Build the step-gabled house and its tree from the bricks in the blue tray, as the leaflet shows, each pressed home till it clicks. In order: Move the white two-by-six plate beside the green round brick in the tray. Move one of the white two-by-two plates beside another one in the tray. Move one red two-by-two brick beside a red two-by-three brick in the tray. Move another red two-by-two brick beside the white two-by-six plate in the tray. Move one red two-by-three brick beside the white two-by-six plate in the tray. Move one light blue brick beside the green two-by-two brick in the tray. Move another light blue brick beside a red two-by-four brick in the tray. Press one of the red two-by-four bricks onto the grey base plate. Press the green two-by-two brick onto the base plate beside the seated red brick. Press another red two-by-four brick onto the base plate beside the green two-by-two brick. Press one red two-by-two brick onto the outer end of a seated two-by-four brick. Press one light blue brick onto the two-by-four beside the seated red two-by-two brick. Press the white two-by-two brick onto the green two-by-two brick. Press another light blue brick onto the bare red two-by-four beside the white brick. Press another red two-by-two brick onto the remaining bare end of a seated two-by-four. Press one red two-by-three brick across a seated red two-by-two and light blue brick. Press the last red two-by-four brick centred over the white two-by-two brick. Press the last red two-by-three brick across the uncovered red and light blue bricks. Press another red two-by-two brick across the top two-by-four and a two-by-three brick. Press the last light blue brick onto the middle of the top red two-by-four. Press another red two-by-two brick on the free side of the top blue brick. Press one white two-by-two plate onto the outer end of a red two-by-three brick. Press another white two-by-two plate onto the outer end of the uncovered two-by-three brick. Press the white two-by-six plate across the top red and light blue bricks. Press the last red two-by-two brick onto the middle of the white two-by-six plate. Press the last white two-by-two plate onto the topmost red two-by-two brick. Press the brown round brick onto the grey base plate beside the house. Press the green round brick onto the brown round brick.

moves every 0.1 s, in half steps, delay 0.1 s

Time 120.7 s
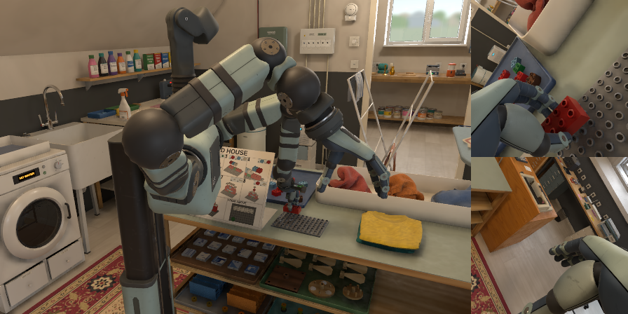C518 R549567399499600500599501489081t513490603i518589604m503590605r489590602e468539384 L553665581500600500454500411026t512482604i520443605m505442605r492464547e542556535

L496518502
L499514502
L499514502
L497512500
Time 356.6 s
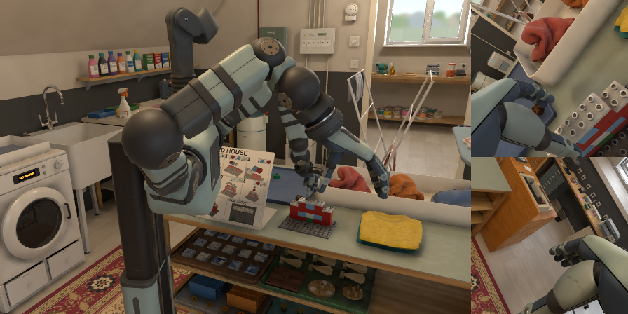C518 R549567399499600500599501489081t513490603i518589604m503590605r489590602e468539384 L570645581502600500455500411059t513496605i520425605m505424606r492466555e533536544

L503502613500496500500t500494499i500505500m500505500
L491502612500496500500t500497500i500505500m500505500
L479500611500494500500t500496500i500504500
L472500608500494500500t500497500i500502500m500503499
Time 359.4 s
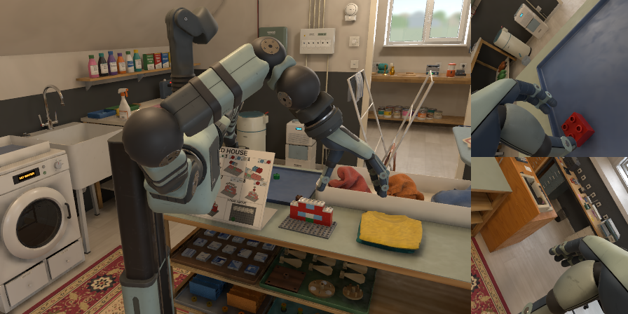C518 R549567400499600500599501489081t513490603i518589604m503590605r489590602e468539384 L498663696499600500479500402044t513489605i520433605m505433605r492466556e493568622

L498502499
hold
hold
L497508498
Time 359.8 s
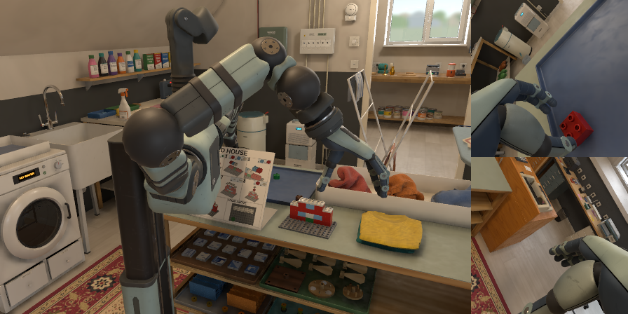C518 R549567400499600500599501489081t513490603i518589604m503590605r489590602e468539384 L498663696499600500479500402044t513489605i520433605m505433605r492466556e493568622

L498518496501500498500
L498528496
L497532498
L498526499
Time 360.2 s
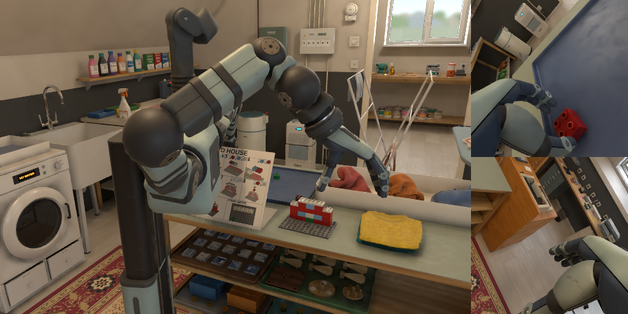C518 R549567400499600500599501489081t513490603i518589604m503590605r489590602e468539384 L497668696500600500480500402044t513489605i520433605m505433605r492466556e491571623

L498516499
L498508499
hold
hold
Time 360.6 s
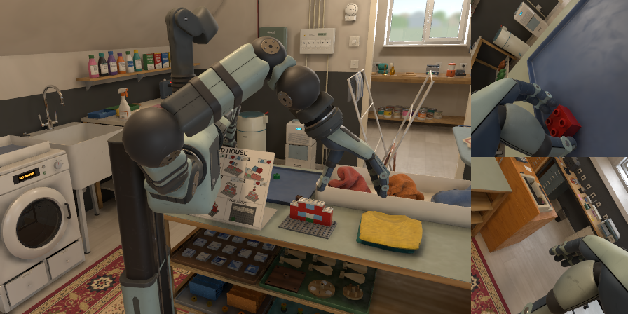C518 R549567400499600500599501489081t513490603i518589604m503590605r489590602e468539384 L497670696500600500480500402044t513489605i520433605m505433605r492466556e491573623

hold
hold
L500500497
L499500494
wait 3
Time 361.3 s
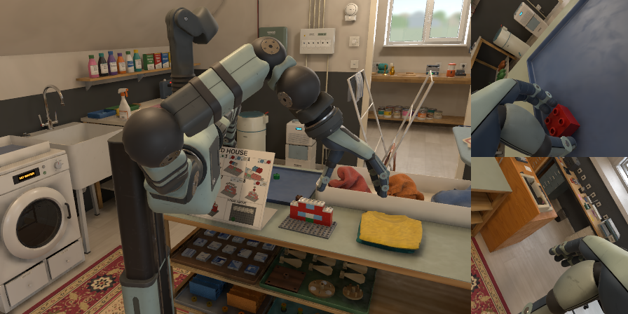C518 R549567400499600500599501489081t513490603i518589604m503590605r489590602e468539384 L497670695500600500480500402044t513489605i520433605m505433605r492466556e491573623

Lt500496500i500503500m500503500
Lt500494500i500505500m500505500
Li500505500
Lt500495500i500505500m500504500
Lt500496500i500505500m500504500
Lt500496500i500505500m500504500
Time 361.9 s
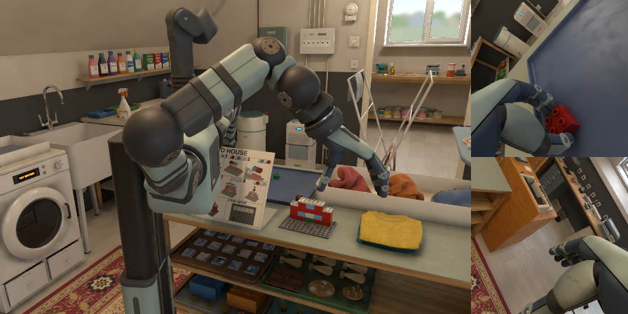C518 R549567400499600500599501489081t513490603i518589604m503590605r489590602e468539384 L497670695500600500480500402032t513483605i520439605m505438605r492466556e491573623

Lt500498500i500505500m500504500
Lt500499500i500501500m501500500
Lt500491498i500503499m500502499r500500499
Lt501484496i499506498m500505498r500500497
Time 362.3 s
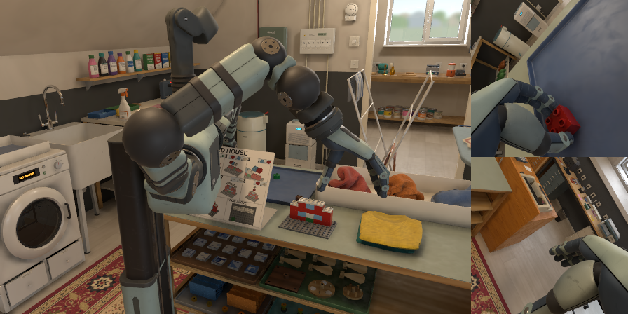C518 R549567400499600500599501489081t513490603i518589604m503590605r489590602e468539384 L497670695500600500480500402029t513482605i520441606m506440605r492466556e491573623

Lt502480494i499509497m499508497
Lt502482495i499510498
Lt502482495m500509497r500500498
Lr500500498
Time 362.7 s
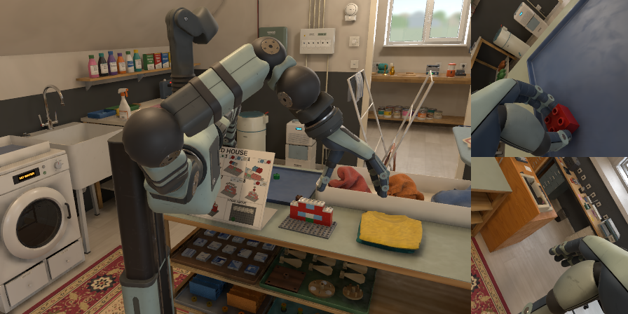C518 R549567400499600500599501489081t513490603i518589604m503590605r489590602e468539384 L497670695500600500480500402026t513480604i520441605m505440605r492466553e491573623

Li499511497r500500498
hold
Lr500500498
L498494499
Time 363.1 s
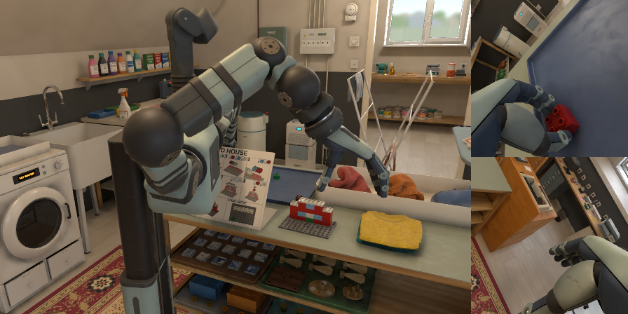C518 R549567400499600500599501489081t513490603i518589604m503590605r489590602e468539384 L497670695500600500480500402026t513480604i521442605m506441605r492466550e491573623

L498482499
L502464497i498510498r500499498
L506442492
L521426478
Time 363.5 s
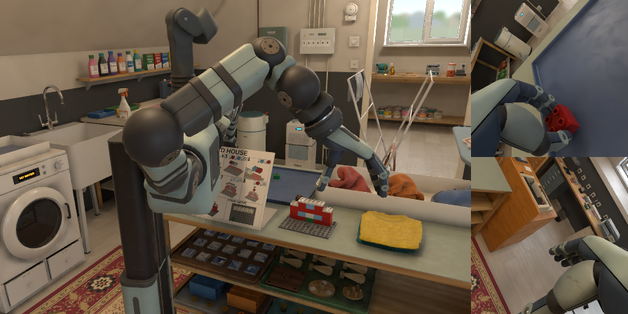C518 R549567400499600500599501489081t513490603i518589604m503590605r489590602e468539384 L498662695500600500479500402026t513480604i520441606m506441605r492465548e494566621

L541424460
L557432445500502500500i499510497r500499499
L566448432
L573464427498502499500
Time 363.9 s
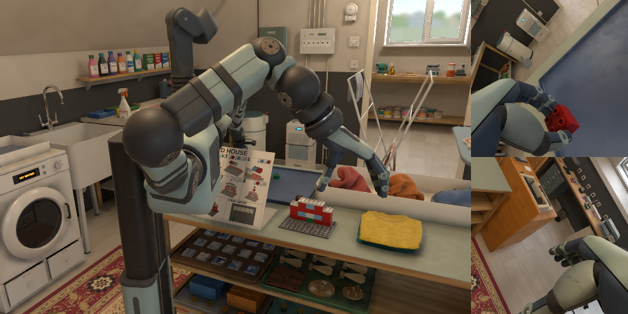C518 R549567400499600500599501489081t513490603i518589604m503590605r489590602e468539384 L512647682500600501478501402026t513480604i520441605m506441605r492464547e505550612

L572474424498502499500e536444447
L573482422500504500500
L573486419500504500500
L571492418499504502500
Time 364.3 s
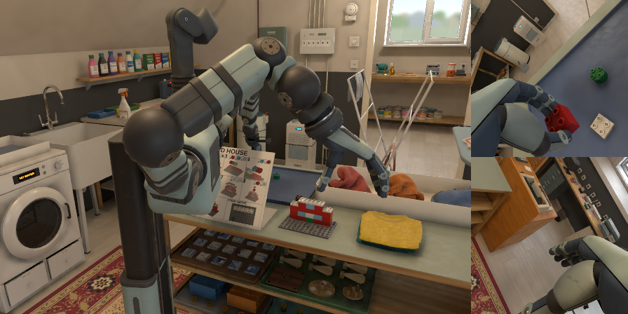C518 R549567400499600500599501489081t513490603i518589604m503590605r489590602e468539384 L528643665501600501476501403026t513480604i520441605m506441605r492464547e513541601

L572496417498504499500
L571500415498504499500
L567500413500504500500
L566500412500506500500
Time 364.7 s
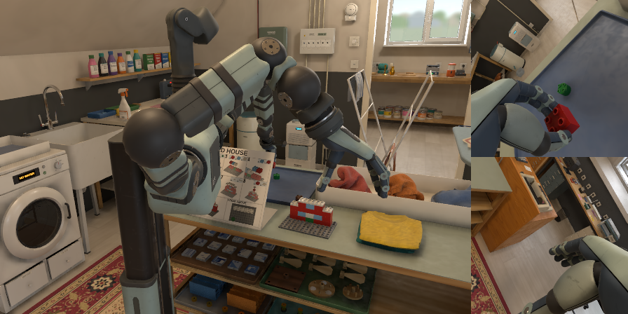C518 R549567400499600500599501489081t513490603i518589604m503590605r489590602e468539384 L542642649501600500473501404026t513480604i520441605m506441605r492464547e521537589

L564502411498506499500t503482495
L561502408498506499500
L558502406500506500500
L553502405500506500500
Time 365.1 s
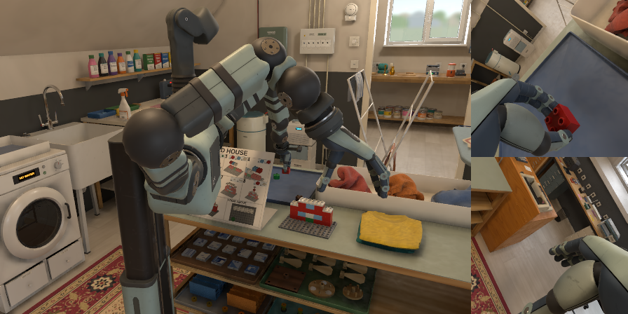C518 R549567400499600500599501489081t513490603i518589604m503590605r489590602e468539384 L557642626501600500468501405026t514480604i520441605m506441605r492464547e528535575

L551502401498506499500
L547502401498508499500
L541502399500508500500
L535502397500508500500
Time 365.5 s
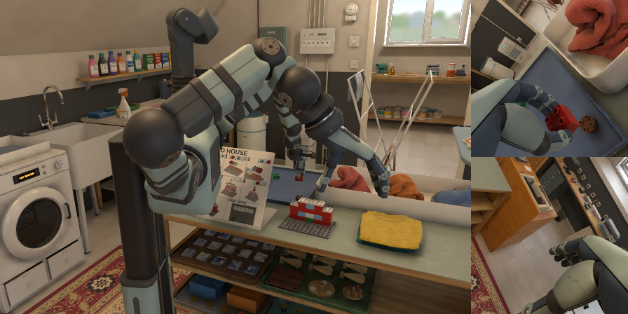C518 R549567399499600500599501489081t513490603i518589604m503590605r489590602e468539384 L566642607501600500464500407026t514480604i520441605m506441605r492464547e532535560

L527502394500508500500
L518502397500508500500
L508502403498508499500
L501504412498508499500
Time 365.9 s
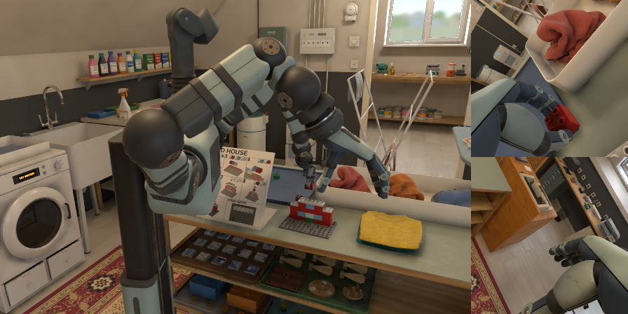C518 R549567399499600500599501489081t513490603i518589604m503590605r489590602e468539384 L571642584502600500458500409026t514480604i520441605m506441605r492464547e532534544

L495508432
L494512454500504500500
L496516475
L497516490
